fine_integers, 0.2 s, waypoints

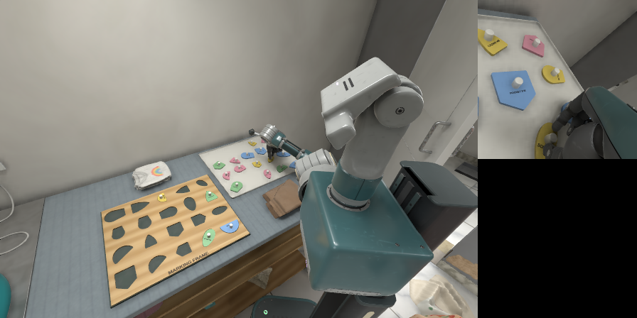R 138 -680 30, -2 1 -100, -43 -90 0, 9, tips 15 30 125, 15 64 126, 7 43 74, -10 40 66, -21 39 59. Base. Camera 246 315 735, 6 -80 -60, -100 -9 2
13776,-68042,2956,-30604,6843,408,872,1512,2990,12454,1531,6388,12571,673,4335,7393,-959,3984,6568,-2093,3908,5943,0,0,0

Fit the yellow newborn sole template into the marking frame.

13759,-68060,2550,-30608,6848,408,177,1510,3497,12451,1578,5804,12569,668,4344,7407,-965,3965,6511,-2077,3862,5909,0,0,2
